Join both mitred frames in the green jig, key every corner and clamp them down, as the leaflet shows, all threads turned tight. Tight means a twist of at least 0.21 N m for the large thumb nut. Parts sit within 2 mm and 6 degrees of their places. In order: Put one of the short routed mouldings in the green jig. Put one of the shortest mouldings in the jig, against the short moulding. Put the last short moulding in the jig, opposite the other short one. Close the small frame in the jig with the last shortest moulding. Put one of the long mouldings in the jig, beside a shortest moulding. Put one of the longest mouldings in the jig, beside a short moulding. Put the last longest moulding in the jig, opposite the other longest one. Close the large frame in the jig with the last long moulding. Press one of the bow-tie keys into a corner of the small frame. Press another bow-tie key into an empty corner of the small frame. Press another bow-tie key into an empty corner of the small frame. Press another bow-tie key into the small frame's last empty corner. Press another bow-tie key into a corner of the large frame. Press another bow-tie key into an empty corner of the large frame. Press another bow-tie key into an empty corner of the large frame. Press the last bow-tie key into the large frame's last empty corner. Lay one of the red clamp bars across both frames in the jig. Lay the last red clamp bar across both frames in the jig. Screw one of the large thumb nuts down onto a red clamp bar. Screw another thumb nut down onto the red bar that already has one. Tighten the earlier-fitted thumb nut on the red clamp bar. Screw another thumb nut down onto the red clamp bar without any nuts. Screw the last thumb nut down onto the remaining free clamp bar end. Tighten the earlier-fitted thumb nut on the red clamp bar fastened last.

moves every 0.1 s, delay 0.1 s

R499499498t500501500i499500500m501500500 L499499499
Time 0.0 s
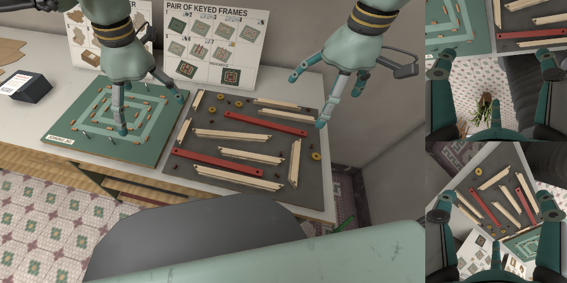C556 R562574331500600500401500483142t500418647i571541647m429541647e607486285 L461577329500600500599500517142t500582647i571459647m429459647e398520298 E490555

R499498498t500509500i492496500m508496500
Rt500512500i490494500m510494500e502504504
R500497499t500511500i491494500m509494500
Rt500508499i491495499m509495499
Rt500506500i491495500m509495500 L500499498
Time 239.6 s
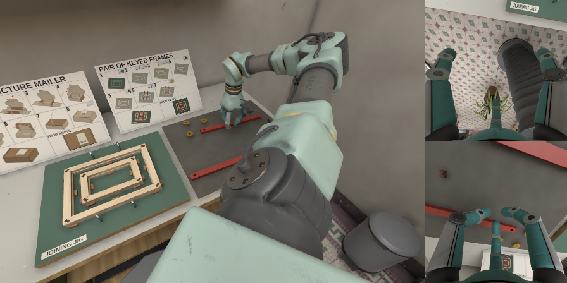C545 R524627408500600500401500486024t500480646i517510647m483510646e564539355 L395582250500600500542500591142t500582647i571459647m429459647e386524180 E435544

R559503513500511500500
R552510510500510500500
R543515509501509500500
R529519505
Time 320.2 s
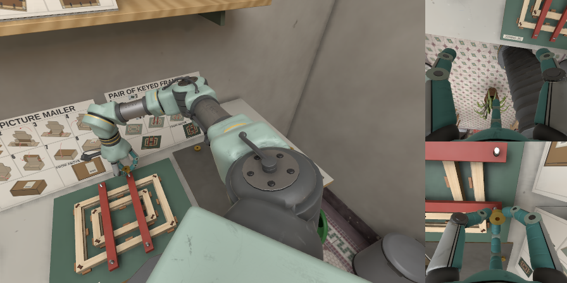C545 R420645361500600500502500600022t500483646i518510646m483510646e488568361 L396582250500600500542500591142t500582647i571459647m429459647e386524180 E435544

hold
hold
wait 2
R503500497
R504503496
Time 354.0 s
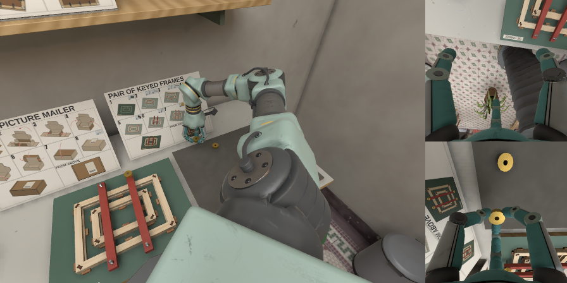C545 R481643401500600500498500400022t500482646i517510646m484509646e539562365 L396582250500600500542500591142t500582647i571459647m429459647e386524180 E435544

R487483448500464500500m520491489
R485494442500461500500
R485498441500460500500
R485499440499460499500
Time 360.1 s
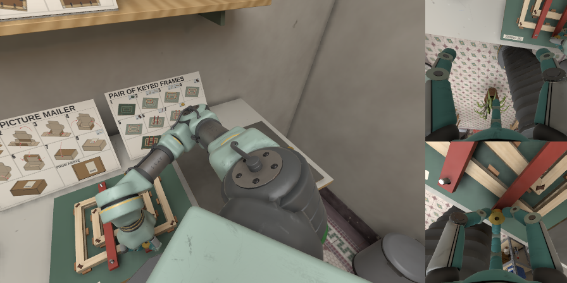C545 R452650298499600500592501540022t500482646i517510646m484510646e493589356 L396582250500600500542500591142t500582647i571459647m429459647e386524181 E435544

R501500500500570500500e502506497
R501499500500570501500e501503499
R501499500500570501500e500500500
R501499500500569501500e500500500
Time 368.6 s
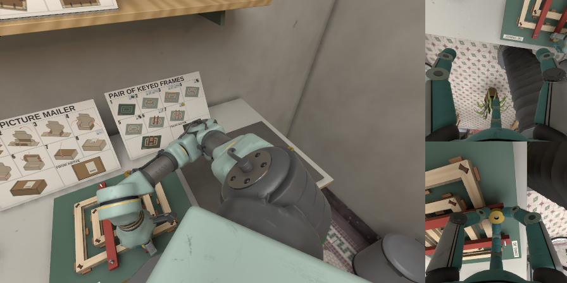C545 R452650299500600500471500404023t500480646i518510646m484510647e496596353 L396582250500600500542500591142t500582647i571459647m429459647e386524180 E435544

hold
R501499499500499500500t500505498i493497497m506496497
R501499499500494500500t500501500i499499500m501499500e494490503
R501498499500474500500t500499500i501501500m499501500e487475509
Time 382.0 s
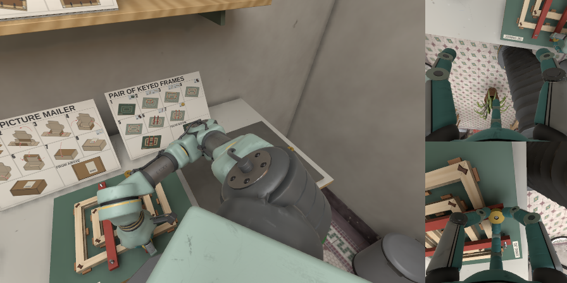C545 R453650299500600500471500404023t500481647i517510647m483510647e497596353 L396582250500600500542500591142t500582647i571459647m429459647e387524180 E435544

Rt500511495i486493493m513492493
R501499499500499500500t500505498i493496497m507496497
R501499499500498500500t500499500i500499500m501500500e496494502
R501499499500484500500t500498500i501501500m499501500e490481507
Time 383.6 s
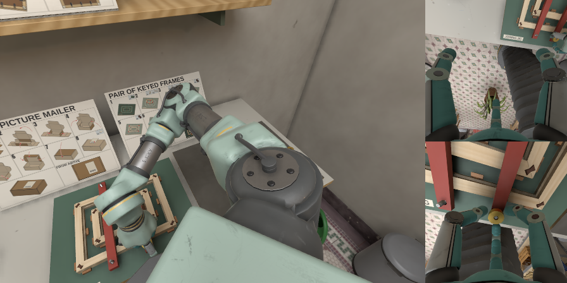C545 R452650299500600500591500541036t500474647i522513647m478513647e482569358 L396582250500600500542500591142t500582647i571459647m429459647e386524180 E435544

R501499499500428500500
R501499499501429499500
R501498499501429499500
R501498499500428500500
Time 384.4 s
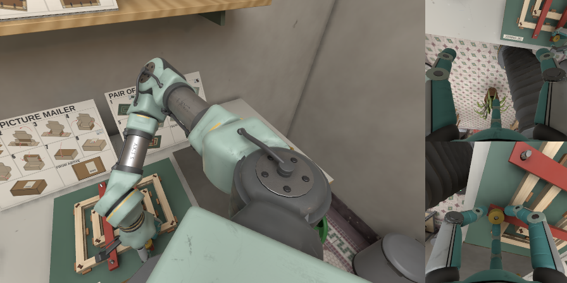C545 R452650298500600501447499585036t500474647i522513647m478513647e469552353 L396582250500600500542500591142t500582647i571459647m429459647e386524180 E435544

R501498500500429500500e481473486
R501498500500429500500e488484490
R502499499500430499500e493493494
R501499499500437499500e497499497
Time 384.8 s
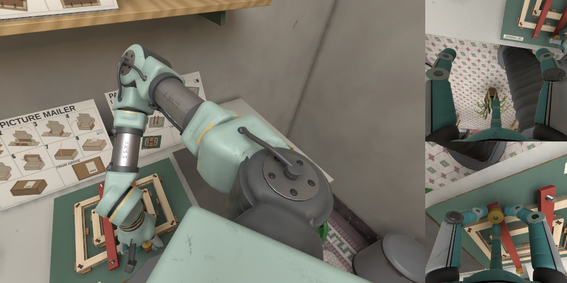C545 R453650299500600500402500518036t500474647i522513647m478513647e465545350 L396582250500600500542500591142t500582647i571459647m429459647e387524180 E435544

R501499499500458500500
R501499499500479500500
hold
hold
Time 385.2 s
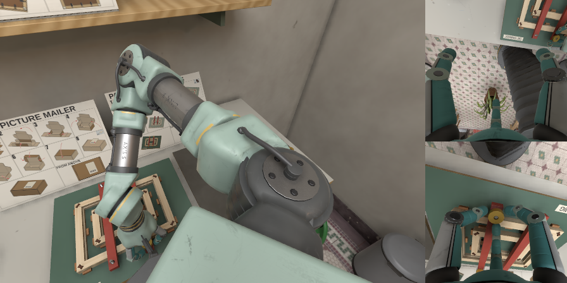C545 R453651299500600500402500480036t500474647i522513647m478513647e464545349 L396582250500600500542500591142t500582647i571459647m429459647e387524180 E435544

hold
Rt500506500i495497500m505497500e503503503
R501499499500501500500
R502499499500502500500t500506500i495497500m505496500e505506504
Rt500501499i495497499m505496499e503503503
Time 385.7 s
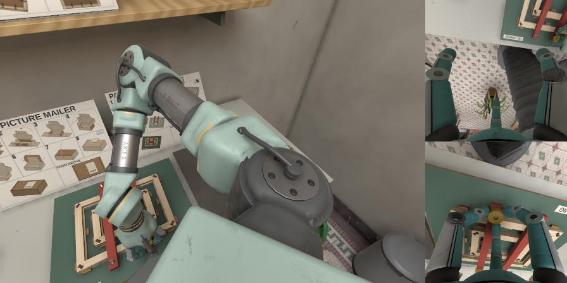C545 R453651299500600500402500481027t500478647i519511647m482511647e465546350 L396582250500600500542500591142t500582647i571459647m429459647e387524180 E435544

R501499499500502500500t500503499i498499499m502498499
R501498499500506500500t500507497i493496496m507496496
R501499499500526500500t500511496i488493494m512493494
R501499499500548501500t500513495i485491492m515491492
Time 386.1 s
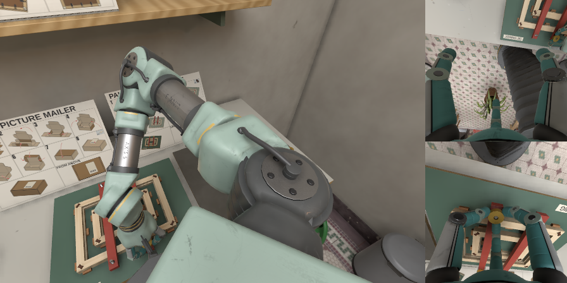C545 R453651299500600500401500486025t500480647i518510647m483511647e466548351 L396582250500600500542500591142t500582647i571459647m429459647e387524180 E435544

R501499499500565501500
R501498499501571501500i485493493
R501498499500573500500t500511495m514490492
R501498499500573500500
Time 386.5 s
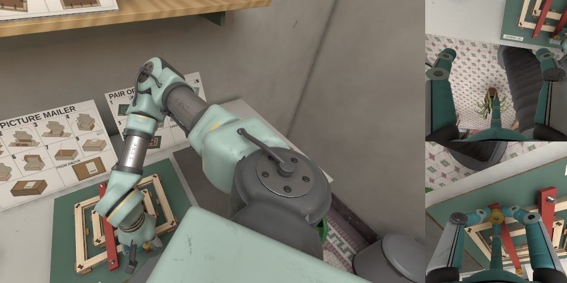C545 R453651298500600500417500555023t500481647i518509647m484511647e473558355 L396582250500600500542500591142t500582647i571459647m429459647e386524180 E435544

R501499500500573501500
R501499500501573501500
R501498499501573501500
R501498499500573500500
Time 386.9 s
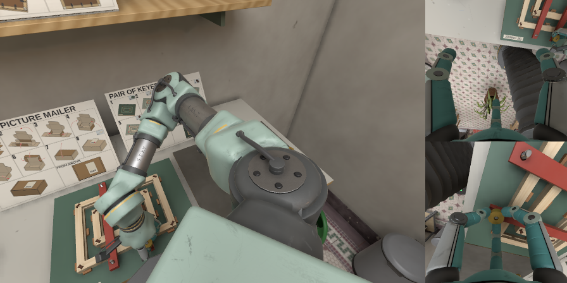C545 R453651299500600501488499599023t500481647i518509647m484511647e480568358 L396582250500600500542500591142t500582647i571459647m429459647e387524180 E435544

R501499499500573501500i484494492
R501499499500573501500
R501498499500573501500
R501498499500573500500e512522498
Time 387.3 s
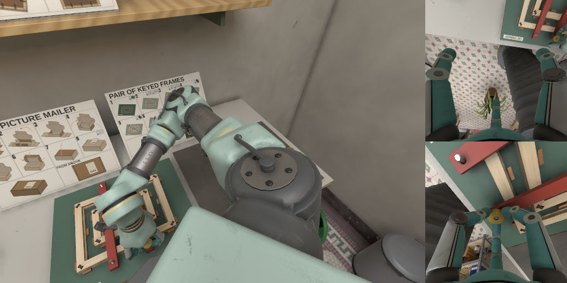C545 R452651299500600500567500574023t500481647i517510646m483511647e486577358 L396582250500600500542500591142t500582647i571459647m429459647e387524180 E435544

R501498499500573500500
R501499499500573500500
R501498499501573500500
R501498499501573500500
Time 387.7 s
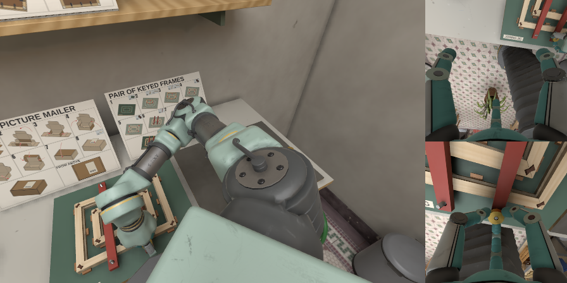C545 R452651299500600500600500497023t500481647i517510646m483511647e491584357 L396582250500600500542500591142t500582647i571459647m429459647e387524180 E435544

R501498498501573501500
R501498498500573501500
R501498499500573501500
R501499499500573500500e509521492
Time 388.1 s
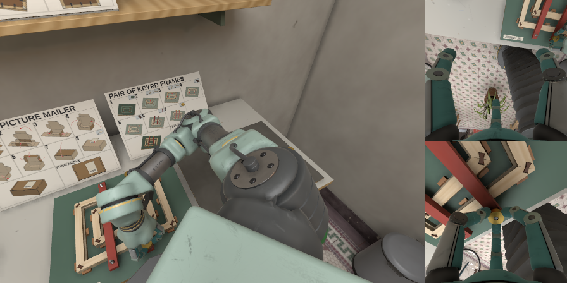C545 R453651299500600500563500423023t500481647i517510646m483510647e495593354 L396582250500600500542500591142t500582647i571459647m429459647e387524180 E435544

R501499499500573500500i484495493m514490492e505513494
R500498498500569500500e501506497
R500498498500549500500
R500498499500526500500
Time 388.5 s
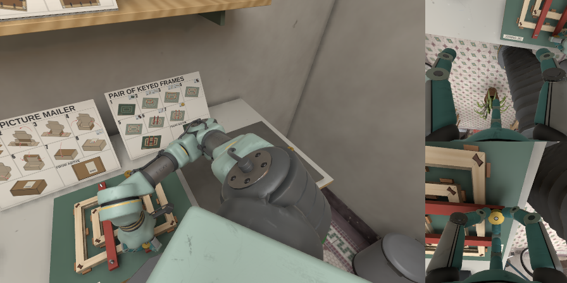C545 R453651299500600500485500401023t500481647i517510647m483510647e496596353 L396582250500600500542500591142t500582647i571459647m429459647e386524180 E435544

hold
hold
Rt500507497i489496495m510493495
hold
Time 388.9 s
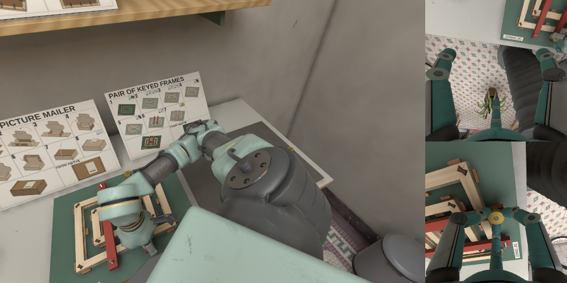C545 R453651299500600500472500404024t500481647i517511647m483510647e497596353 L396582250500600500542500591142t500582647i571459647m429459647e386524180 E435544

Rt500504499i494498498m505496498
R500498499501499501500t500501500i499500500m501500500e496495502
R500498499501485501500t500499500i501501500m499501500e489482507
R500499499500463500500t500498500i502501500m498501500e484470511
R500499499500443499500t500497499i503502499m497502499
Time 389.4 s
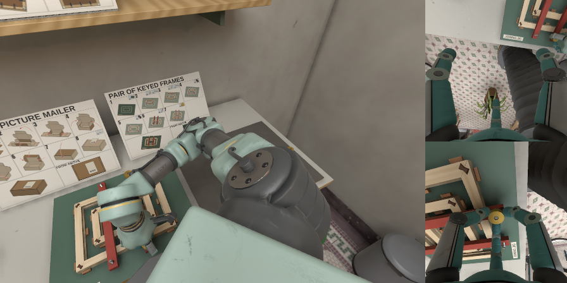C545 R452650299499600501487501401028t500478647i519512647m481511647e494592354 L396582250500600500542500591142t500582647i571459647m429459647e386524180 E435544

R501499499500432499500t500496499i504502499m496502499
R502499499500429499500i503501500
R502498499500428499500
R502498499500428500500
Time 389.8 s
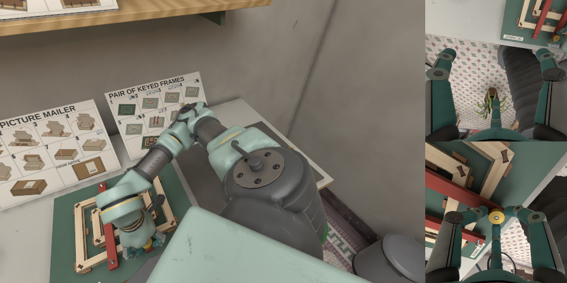C545 R453651299500600501563500422035t500474646i522513647m478513646e489583357 L396582250500600500542500591142t500582647i571459647m429459647e387524180 E435544

R501498499500428500500
R501499499500428500500e484473502
R500499499500428499500
R500499499500428499500
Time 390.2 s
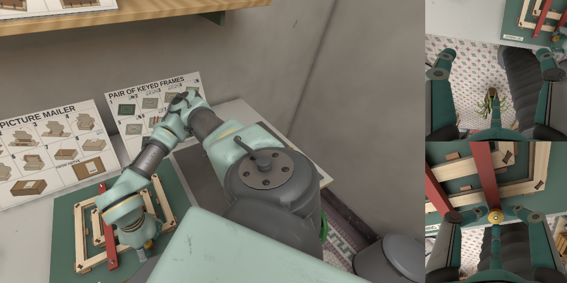C545 R452651299500600501600500496036t500474646i522513647m478513646e484574358 L396582250500600500542500591142t500582647i571459647m429459647e386524180 E435544

R501498499500428499500
R501498499500429500500
R501498499500430500500
R501499499500430500500
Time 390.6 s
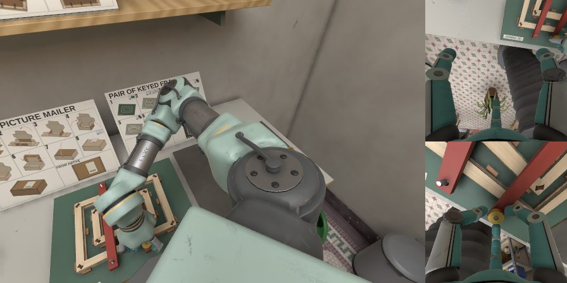C545 R453650299500600501569500572036t500474646i522513647m478513646e479566358 L396582250500600500542500591142t500582647i571459647m429459647e387524180 E435544

R501499499500429500500
R501499499500428499500
R501499499500428499500
R501498499500439499500
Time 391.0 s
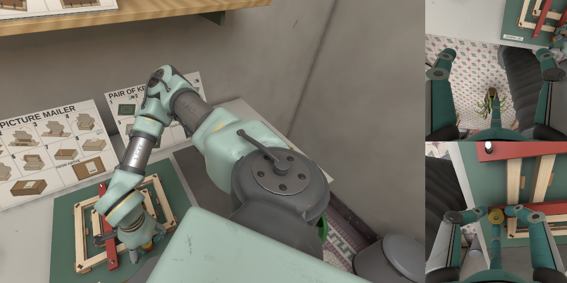C545 R453651299500600500492500600036t500474646i522513647m478513646e473557355 L396582250500600500542500591142t500582647i571459647m429459647e387524180 E435544

R501498499500461500500
hold
hold
hold
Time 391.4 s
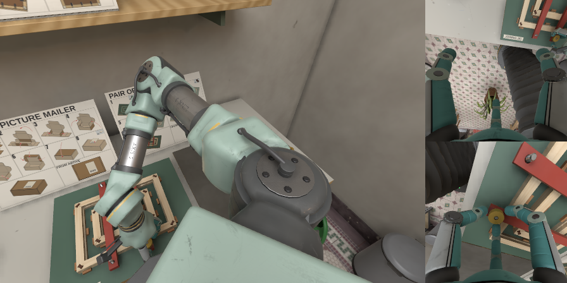C545 R453650299500600500459500591036t500474646i522513647m478513646e471553354 L396582250500600500542500591142t500582647i571459647m429459647e387524180 E435544

hold
Rt500503500i497498499m502499500
R501499499500502500500t500505500i495497499m503498500e504506502
Ri495497500m503498500e505508502
R501499500500502500500t500505500m503498500
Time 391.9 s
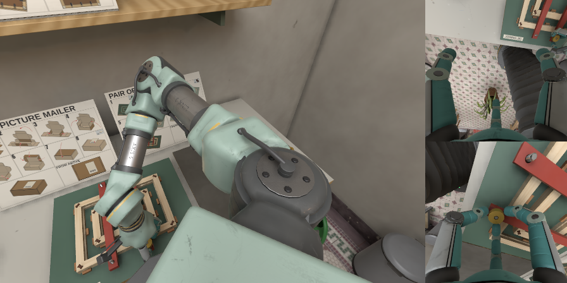C545 R453650299500600500460500592030t500478646i519511646m479512646e472555355 L396582250500600500542500591142t500582647i571459647m429459647e387524180 E435544

R501499499500502500500t500505500i501500500m504498500
R502500500500506500500t500499500
R501500499501526500500t500499499m501499500
R501499500500548500500t500512494i483491492m513492493
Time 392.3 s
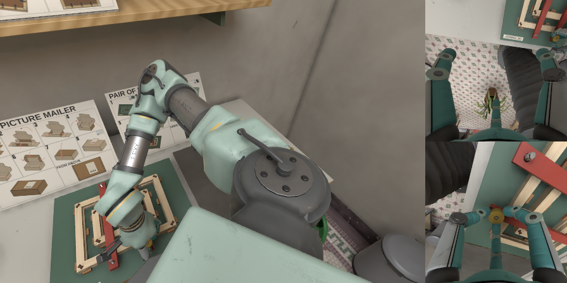C545 R453651299500600500465500594027t500479647i520511647m482511647e473557356 L396582250500600500542500591142t500582647i571459647m429459647e387524180 E435544

R501499499500564501500t500523489i472485484m524486485
R501499499500570501500m524484484
R501498499501572501500t500524487i473484482m526483481e515523505
R501498499500573500500t500526485i470482478m529481478
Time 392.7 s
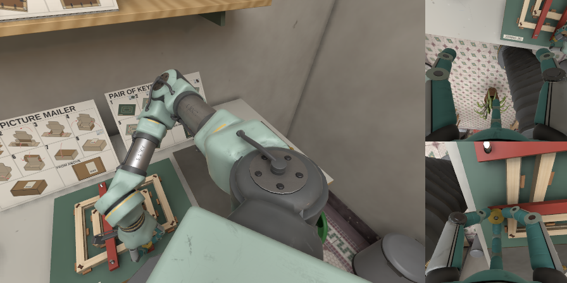C545 R453651299500600500535500594022t500481646i516510645m485511646e479566357 L396582250500600500542500591142t500582647i571459647m429459647e387524180 E435544

R501498499500573500500t500529482i467480474m531479474
R501498499500574500500t500530481i466479472m532478472
R501498499501574501500i466479473
R501498499501574501500
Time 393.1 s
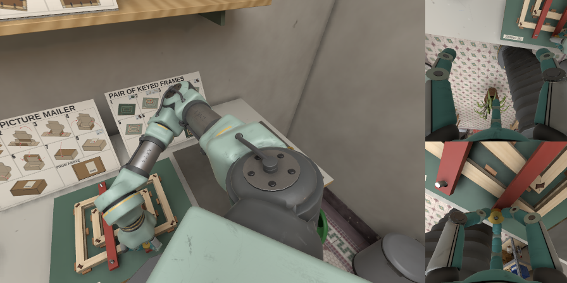C545 R453651299500600500594500534021t500481646i516510645m485511645e485574358 L396582250500600500542500591142t500582647i571459647m429459647e387524180 E435544

R501498499500574501500e513522498
R501498500500571500500
R501498500500552500500
R501498500500529500500t500526485i471482479m527480479
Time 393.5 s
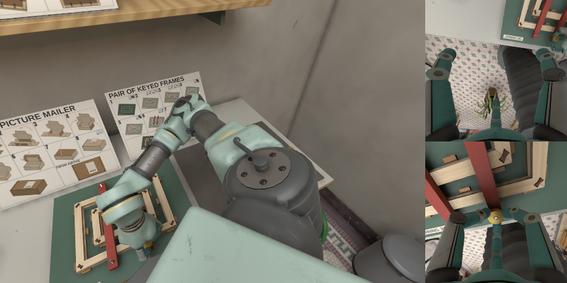C545 R453651299500600500588500452021t500481646i516510645m485511645e489581357 L396582250500600500542500591142t500582647i571459647m429459647e387524180 E435544

Rt500525486i473483480m525480480
Rt500528484i470481477m528478477
Rt500530481i467479473m531477473
hold
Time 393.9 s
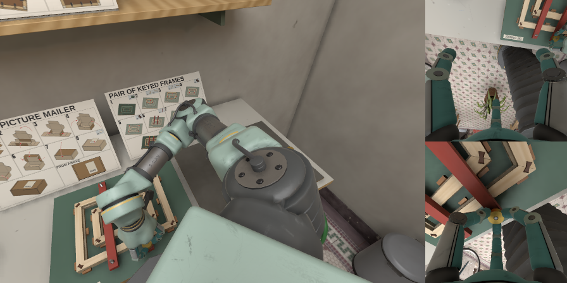C545 R453651299500600500579500438021t500481646i516510645m485511645e490582357 L396582250500600500542500591142t500582647i571459647m429459647e387524180 E435544

R501498499500507500500
R501498499500523500500
R501498499500539500500
R501498499500548500500
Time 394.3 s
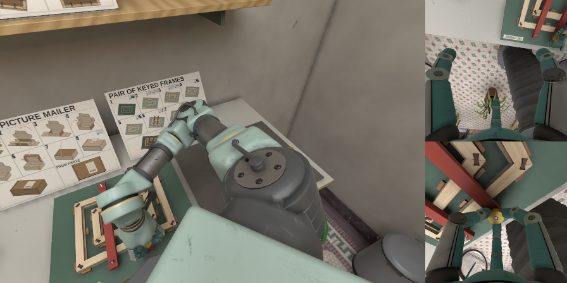C545 R453651299500600500564500423021t500481646i516510645m485511645e491584357 L396582250500600500542500591142t500582647i571459647m429459647e387524180 E435544

R501498499500544500500
R501498499500529500500
Rm530475473
hold
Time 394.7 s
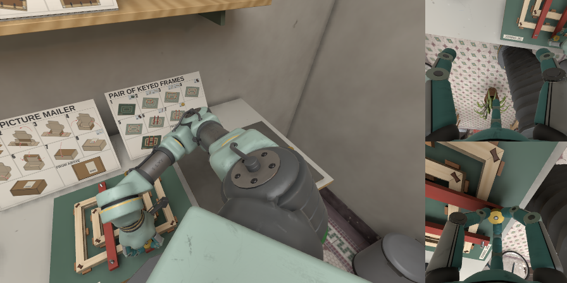C545 R453651298500600500529500404021t500481646i517509645m486512645e493588356 L396582250500600500542500591142t500582647i571459647m429459647e387524180 E435544

hold
hold
R501498499500517500500
R501498499500531500500i465481473m528474473
R501498499500530500500
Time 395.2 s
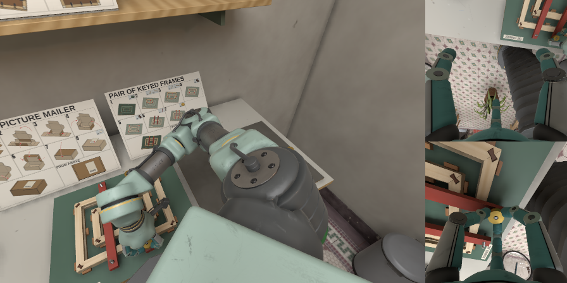C545 R453651298500600500520500402021t500481646i517508645m486511645e493590355 L396582250500600500542500591142t500582647i571459647m429459647e387524180 E435544

hold
hold
R501498499500502500500
Rt500531481i465483473m527473474
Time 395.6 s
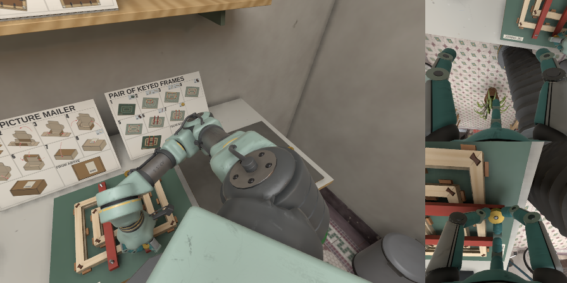C545 R452651298500600500500500400021t500481646i517508645m486512645e494591354 L396582250500600500542500591142t500582647i571459647m429459647e387524180 E435544

hold
R501498499500510500500e498496501
R501498499500526500500e498497500
R501498499500532500500
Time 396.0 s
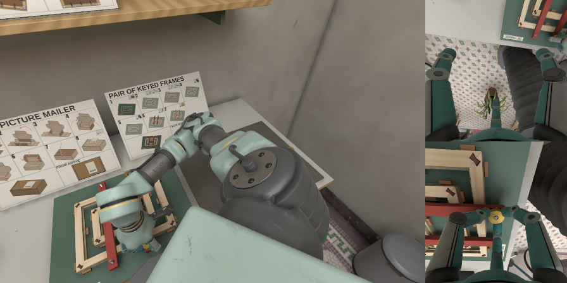C545 R452651298500600500495500400021t500481646i517508645m486512645e494591355 L396582250500600500542500591142t500582647i571459647m429459647e387524180 E435544

R501498499500524501500m527472474e499500499
Ri464484474
Ri464485474m525470474
R502498499500502500500
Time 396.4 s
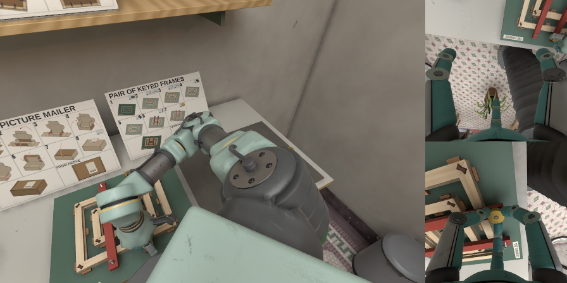C545 R452651298500600501471500404021t500481646i518507646m487512645e494591355 L396582250500600500542500591142t500582647i571459647m429459647e387524180 E435544

hold
Rt500524486i472487482m523477480
Rt500509496i489496495m508492495
Rt500499500i501500500m499500500
Rt500498500i501501500m498501500
Rt500497500i502502500m497501500
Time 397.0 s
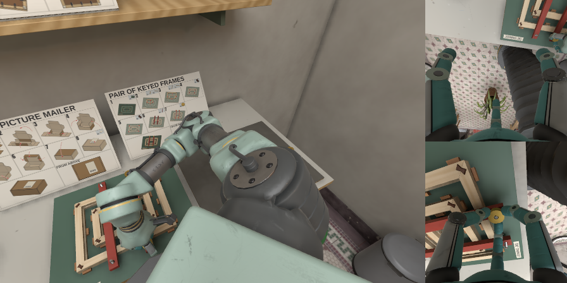C545 R452651299500600501470501405025t500479646i520508646m486514646e494591355 L396582250500600500542500591142t500582647i571459647m429459647e387524180 E435544

R501498499t500497500i503502500m497501500
Rt500497500
hold
Ri501501500m498500500
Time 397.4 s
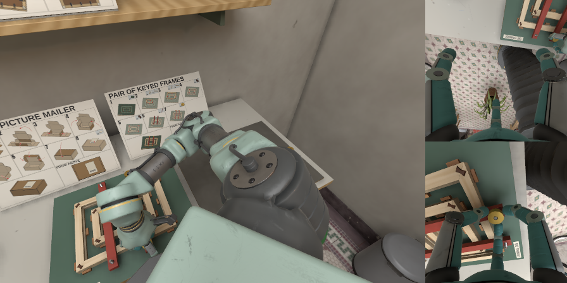C545 R452650299500600500469500405033t500475646i523510646m483515646e494591355 L396582250500600500542500591142t500582647i571459647m429459647e386524180 E435544

R500499499i500502500m496499500
R500497499t500499500i500503500
R499486500500497500500m496498500
R498475503500492500500m498499501
R495472510500481500500m498499501
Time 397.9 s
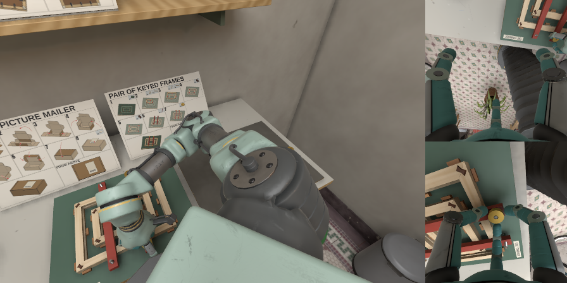C545 R452648299500600500471500404035t500474646i523512646m478514646e493588356 L396582250500600500542500591142t500582647i571459647m429459647e386524180 E435544

R492477517500471500500
R489486522500463500500
R488493524500460500500
R488497525500459500500
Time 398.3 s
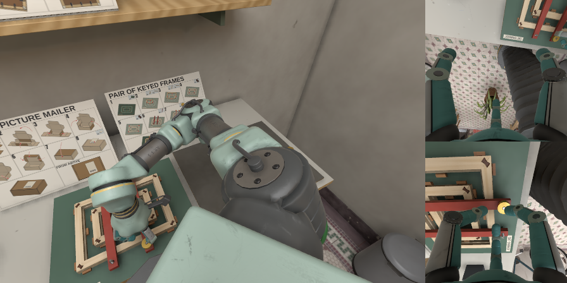C545 R449641305500600500504500400036t500474646i523513646m477513647e493580359 L396582250500600500542500591142t500582647i571459647m429459647e387524180 E435544

R488498525501459500500
R488498524501458500500
R488498524500458500500
R488498524500458500500
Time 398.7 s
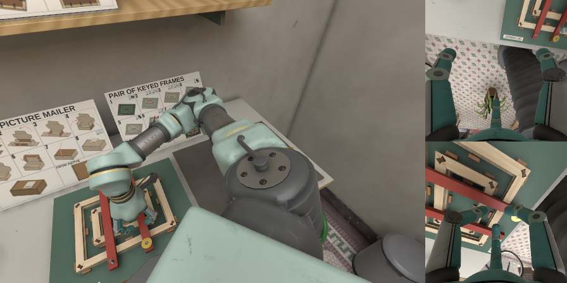C545 R445641313500600501551501414036t500474646i523513646m477513647e495573362 L396582250500600500542500591142t500582647i571459647m429459647e386524180 E435544

R488499524500459500500
R487498524501459500500
R488499524501459500500
R488498524500459500500
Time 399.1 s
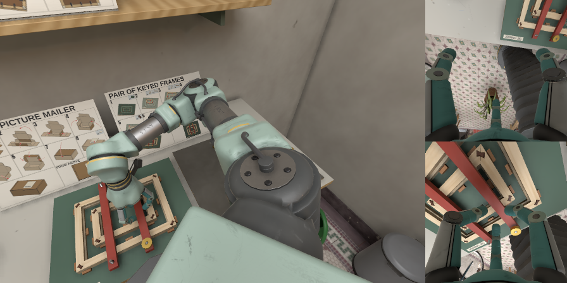C545 R440641322500600500585500448036t500474646i523513646m477513647e495568363 L396582250500600500542500591142t500582647i571459647m429459647e387524180 E435544

R488498524500459500500
R488498524500458500500
R487498524500458500500
R487498524500458500500
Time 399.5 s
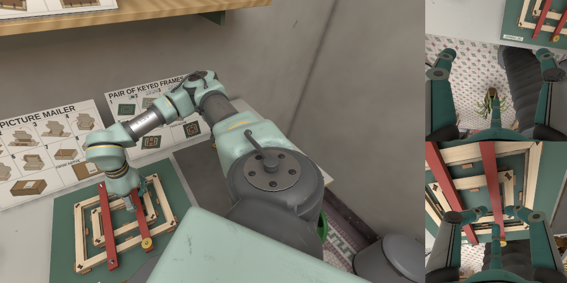C545 R436641330500600500600500494036t500474646i523513646m477513647e495564364 L396582250500600500542500591142t500582647i571459647m429459647e387524180 E435544

R487498524500459500500
R487498524501459501500
R488499524501459500500
R488498524501458500500
